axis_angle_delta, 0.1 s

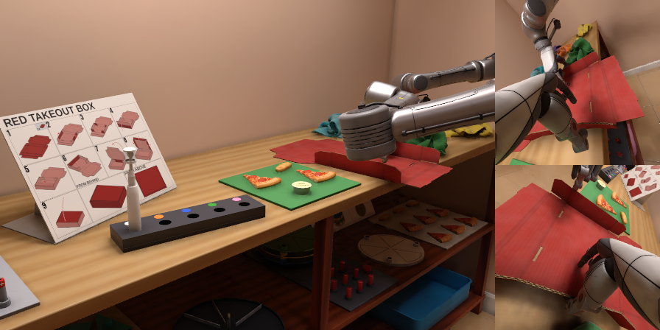R 656 -121 907, -2 -21 -98, 9 97 -21, 46, tips 12 8 133, 16 94 134, 7 47 80, -10 44 71. L 536 98 956, 4 -8 -100, -42 90 -9, 36, tips 13 -15 127, 16 -88 128, 7 -47 80, -11 -43 71. Base. Camera -225 1346 1360, 71 -64 -30, -67 -74 0

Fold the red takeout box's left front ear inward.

right position: -0.2 -0.2 -1.8; rotation: -0.97 0.26 -0.01 2.8; gripper: 5.6; thumb: 0.0 0.0 0.0; index: 0.0 2.0 -0.2; middle: 0.0 0.0 0.0; ring: 0.0 0.0 0.0
left position: -2.1 0.4 0.4; rotation: -0.90 -0.36 -0.23 7.7; gripper: 3.7; thumb: 0.0 0.1 0.0; index: 0.0 0.0 0.0; middle: 0.0 0.0 0.0; ring: 0.0 0.0 0.0
base: 0.0 0.0 0.0
